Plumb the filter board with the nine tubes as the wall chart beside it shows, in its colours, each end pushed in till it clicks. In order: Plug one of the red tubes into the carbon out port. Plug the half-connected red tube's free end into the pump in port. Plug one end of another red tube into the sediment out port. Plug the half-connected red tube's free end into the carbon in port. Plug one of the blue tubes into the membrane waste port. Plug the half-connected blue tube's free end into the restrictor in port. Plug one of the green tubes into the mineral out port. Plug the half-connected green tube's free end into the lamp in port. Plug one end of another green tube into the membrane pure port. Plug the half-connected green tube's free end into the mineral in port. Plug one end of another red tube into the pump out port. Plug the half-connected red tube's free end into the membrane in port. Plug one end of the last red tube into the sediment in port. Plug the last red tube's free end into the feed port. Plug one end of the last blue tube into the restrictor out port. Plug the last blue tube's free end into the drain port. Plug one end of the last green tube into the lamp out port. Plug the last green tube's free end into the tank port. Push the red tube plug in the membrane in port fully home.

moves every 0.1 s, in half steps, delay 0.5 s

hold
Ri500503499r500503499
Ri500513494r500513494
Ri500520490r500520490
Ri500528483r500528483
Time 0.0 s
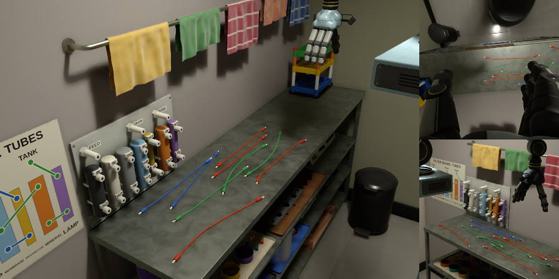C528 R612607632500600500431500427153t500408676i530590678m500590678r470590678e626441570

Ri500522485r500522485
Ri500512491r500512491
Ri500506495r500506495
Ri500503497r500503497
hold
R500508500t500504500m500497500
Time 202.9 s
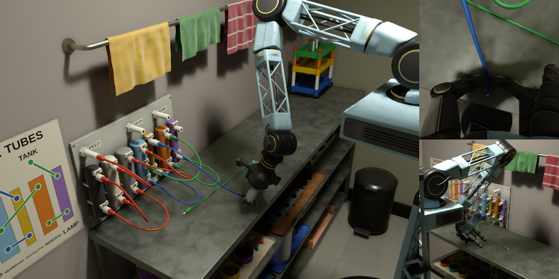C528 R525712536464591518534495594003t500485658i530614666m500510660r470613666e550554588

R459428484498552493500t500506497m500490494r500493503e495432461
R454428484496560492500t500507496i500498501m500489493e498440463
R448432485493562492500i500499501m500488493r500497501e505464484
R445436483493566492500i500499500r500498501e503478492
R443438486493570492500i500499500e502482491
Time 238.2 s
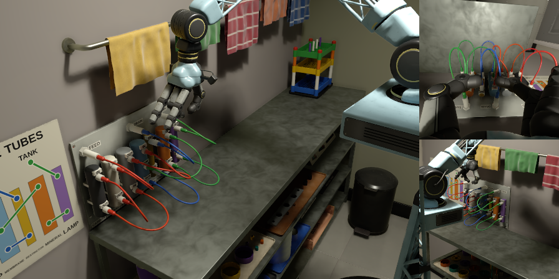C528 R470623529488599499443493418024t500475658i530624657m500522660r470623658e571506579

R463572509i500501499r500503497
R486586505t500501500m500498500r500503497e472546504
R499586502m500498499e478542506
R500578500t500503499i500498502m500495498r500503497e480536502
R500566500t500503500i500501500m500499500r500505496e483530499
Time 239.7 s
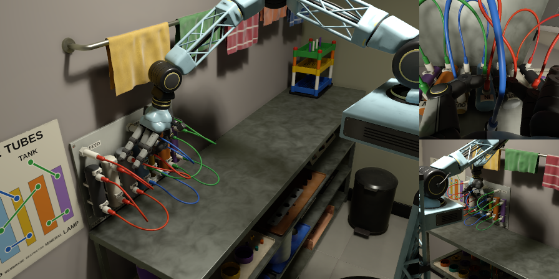C528 R445660535478598499445487417016t500479658i530624658m500518660r470623658e550533578

R498514506t500505500m500495500
R498510503
Rt500504500m500495500
Rt500504500m500495500
Rm500495500
Rt500504500m500495500
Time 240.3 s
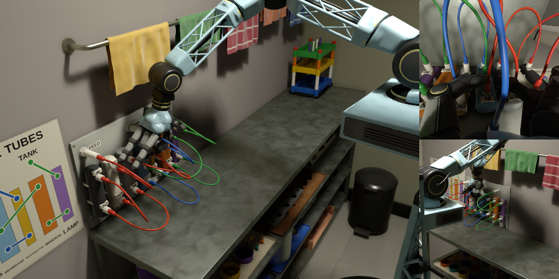C528 R445662536477597500445487418015t500480658i530625657m500517660r470623659e550534578

R499500502t500504500m500494500
Rt500505499m500494499
R496500505t500502499m500499499
R491500508t500504497i500498502m500493496r500502498
R487500510t500506496i500493506m500489494r500498502
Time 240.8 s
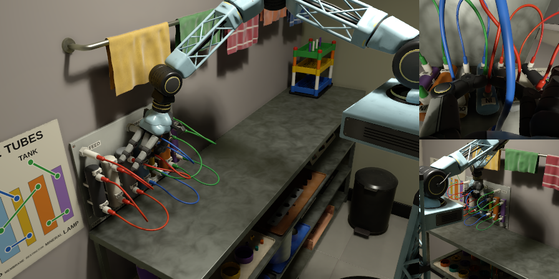C528 R444663536477597500445486418001t500486659i530625657m500510661r470622659e549535578

R483498512t500508495i500493506m500485492r500494505
R487498510i500493506m500486492r500492507
Ri500492506r500491506
Ri500492506r500493505
Ri500492506r500493504
Ri500492505r500492505
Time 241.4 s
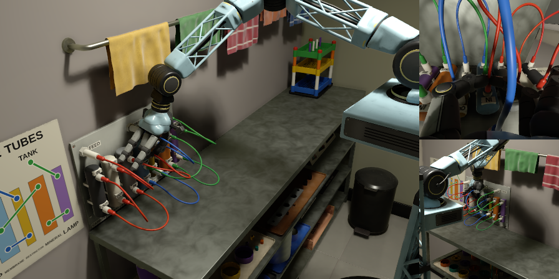C528 R443663536477597500445487418000t500486659i530621660m500509661r470620661e549536578

R498498503
R506498499i500497502r500493504
R507500498i500495502
hold
Ri500497502r500497501
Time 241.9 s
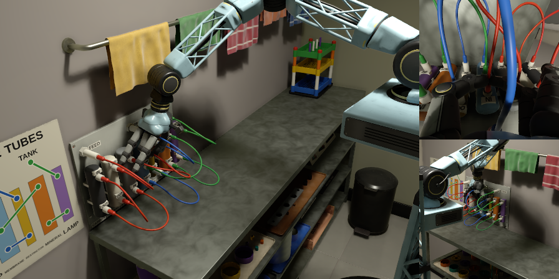C528 R443663536477597500445486418000t500486659i530609669m500509661r470606671e549536578

Ri500495502
Rr500498501
R504500498i500497501r500497501
R505500496i500497501
hold
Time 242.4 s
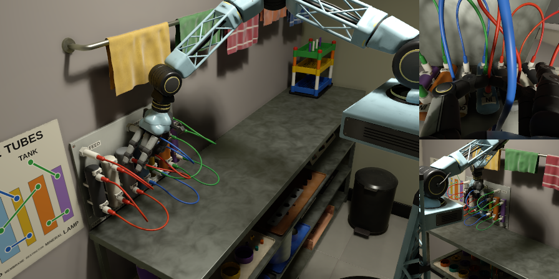C528 R444663536476597500445486418000t500487658i530602673m500509661r470598675e549535578

Rr500499500
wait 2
R503498500t500506496i500502499m500489493r500503499
R502498501t500501497i500513493m500498496r500513493
Rt500494500i500525484m500507499r500525485
Rt500493500i500521487m500510500
Rt500493500i500515490m500509500r500515489
R501496498t500499500i500508494m500502500r500509493
R505484496t500498500i500505496m500501500r500506495e505494504
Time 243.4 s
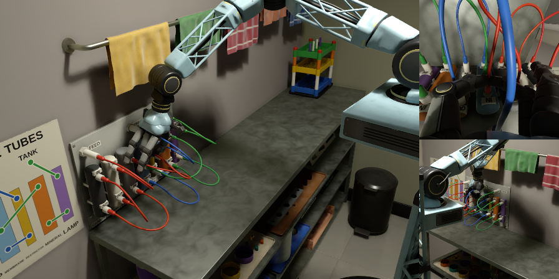C528 R444663536477597500445486418000t500487658i530598674m500509661r470598674e549535578

R506470495t500496500i500503497m500503500
R508454496m500504500
R507442498
R504430498
R503420500e524462501
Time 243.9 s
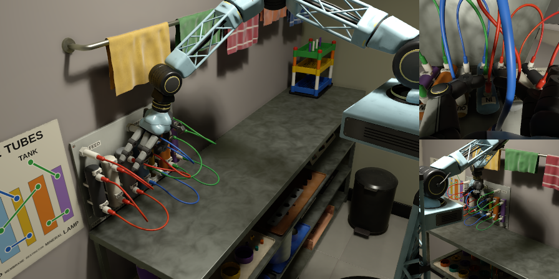C528 R444662536477597500445487418014t500480658i530622659m500518660r470623658e550534578

R504412498t500496500m500504500e526462502
R508408496500500497500t500492500m500507500e527458498
R528418484501500496500t500489501m500510500e529452495
R553436470501500493500m500508500e533450493
R572456460500500490500e532452492
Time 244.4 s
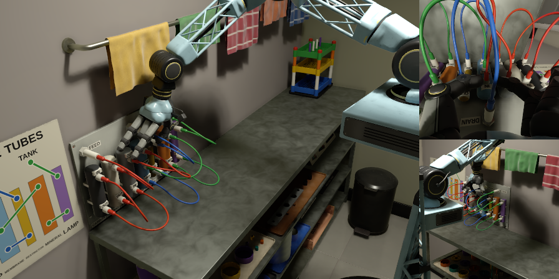C528 R446645535476597500445486418022t500477658i530625657m500521660r470625657e555524578

R580472456500500487500t500498500e530458490
R580482456500500487500e526464490
R577488459500500487500
R569492463499500489500
R559494467499500492500
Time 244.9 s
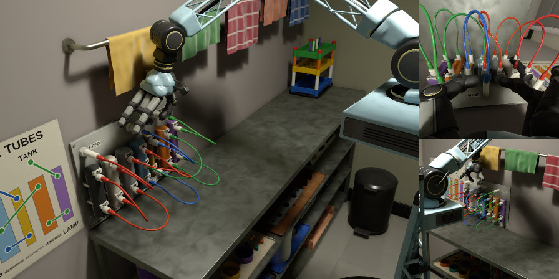C528 R456625529480598500444489418042t500466658i530625657m500532660r470625657e564511577

R548498474498500493500
R536498480
R520500490500500497500
hold
R500500500
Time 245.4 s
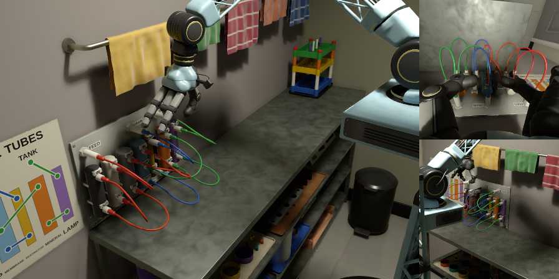C528 R474622519489599500444494418044t500466658i530625657m500532660r470625657e571501573

hold
hold
hold
hold
hold
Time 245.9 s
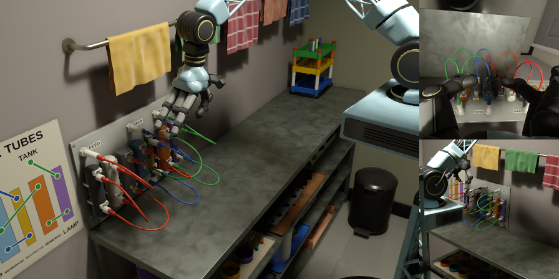C528 R481622516491600500443495418044t500466658i530625657m500532660r470625657e572499572

hold
hold
hold
hold
hold
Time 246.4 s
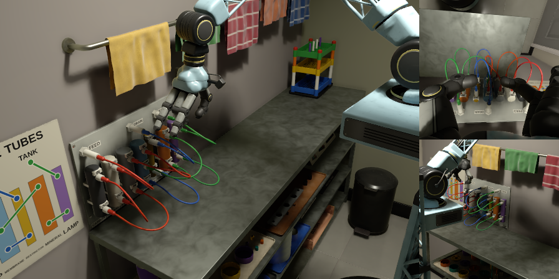C528 R481622516491600500443495418044t500466658i530625657m500532660r470625657e572499572

hold
hold
hold
hold
hold
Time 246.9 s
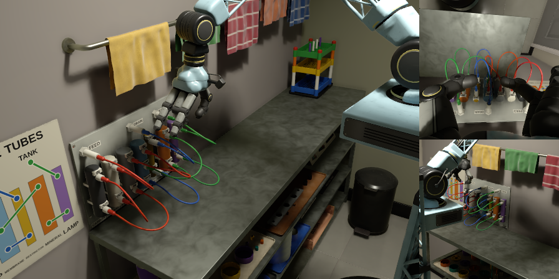C528 R481622516491600500443495418044t500466658i530625657m500532660r470625657e572499572

done
